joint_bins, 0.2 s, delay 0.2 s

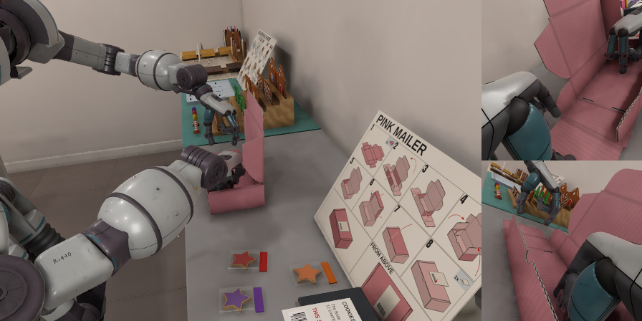R joints 43 50 -46 117 64 -38 -9, 585 -69 18, 13 32 -94, 55 76 34, 0, tips 30 54 100, 26 59 154, 8 54 93. L joints 54 64 -54 118 69 -42 15, 591 189 53, -5 -26 -96, -82 56 -11, 44, tips 21 -14 150, 22 -102 152, 8 -54 93. Torso joints 514. Base. Camera 518 -1003 571, 10 89 -45, 99 -15 -9

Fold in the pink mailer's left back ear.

128 128 128 129 128 128 128 0 128 128 128 128 128 128 128 128 128 137 114 125 116 134 121 120 96 128 128 128 128 128 128 128 128 128 128 128 128 128
